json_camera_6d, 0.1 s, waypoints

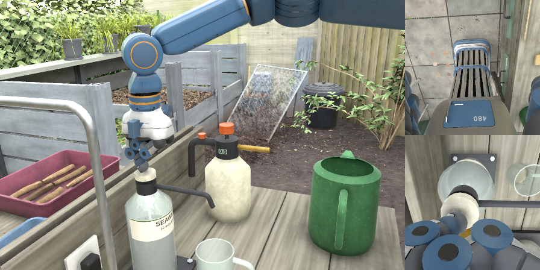R -107 56 693, 1 94 34, 89 14 -43, 0, tips 0 -17 117, 15 -12 51, -15 -12 50. L 447 59 128, 4 94 33, -91 -9 39, 115, tips 0 72 116, 15 -71 117, -15 -71 117. Camera 551, -4 -94 -33
{"right": {"position": [-0.107, 0.056, 0.693], "rotation": [0.452, -0.307, 0.838, 0.892, 0.141, -0.429], "gripper": 0.000, "thumb": [0.000, -0.017, 0.117], "index": [0.015, -0.012, 0.051], "middle": [-0.015, -0.012, 0.050]}, "left": {"position": [0.447, 0.059, 0.128], "rotation": [-0.403, 0.315, -0.859, -0.914, -0.095, 0.394], "gripper": 0.115, "thumb": [0.000, 0.072, 0.116], "index": [0.015, -0.071, 0.117], "middle": [-0.015, -0.071, 0.117]}}

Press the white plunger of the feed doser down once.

{"right": {"position": [-0.105, 0.039, 0.686], "rotation": [0.450, -0.305, 0.839, 0.892, 0.109, -0.438], "gripper": 0.006, "thumb": [0.000, -0.025, 0.121], "index": [0.015, 0.003, 0.034], "middle": [-0.014, 0.004, 0.033]}, "left": {"position": [0.444, 0.059, 0.128], "rotation": [-0.403, 0.315, -0.859, -0.914, -0.093, 0.395], "gripper": 0.115, "thumb": [0.000, 0.072, 0.116], "index": [0.015, -0.071, 0.117], "middle": [-0.015, -0.071, 0.117]}}
